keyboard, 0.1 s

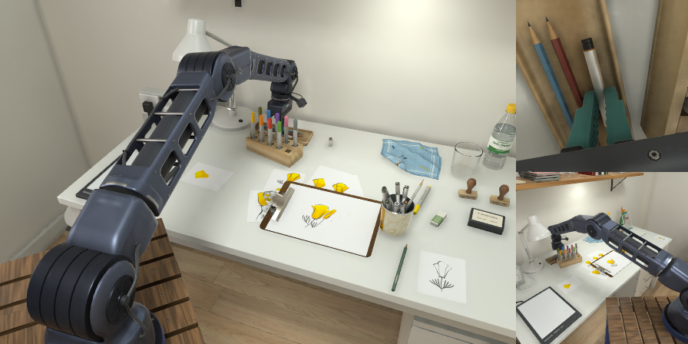R 49 839 1350, -6 99 -13, -40 -14 -91, 9. Camera 862, -2 60 80, 100 3 0

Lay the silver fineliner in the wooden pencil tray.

> z15
